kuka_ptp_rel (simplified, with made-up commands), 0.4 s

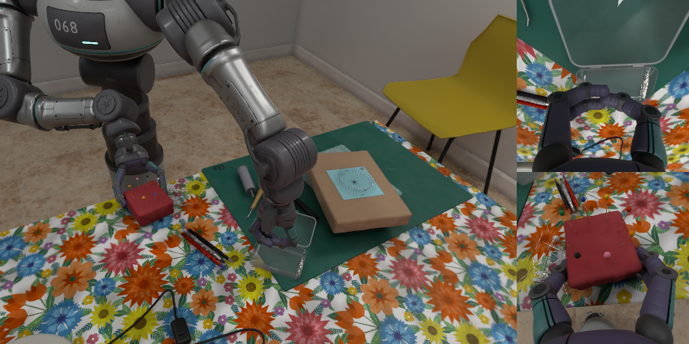R joints 42 -7 97 92 -3 69 -33, 305 176 17, 65 50 -57, 61 -79 1, 60, tips 0 -36 96, 8 35 98, -8 35 97. L joints 105 16 -40 59 -138 58 20, 375 413 29, -1 0 -100, 29 96 0, 0, tips 0 3 83, 8 0 84, -8 -2 84. Torso joints 231. Camera 732 415 471, -76 -7 -64, -15 99 7

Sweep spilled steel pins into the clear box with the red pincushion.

R: GRIP(44.9)
L: PTP_REL {A1 -0.03, A2 0.03, A3 0.01, A4 -0.07, A5 -0.01, A6 0.03, A7 0.01}
L: GRIP(0.3)
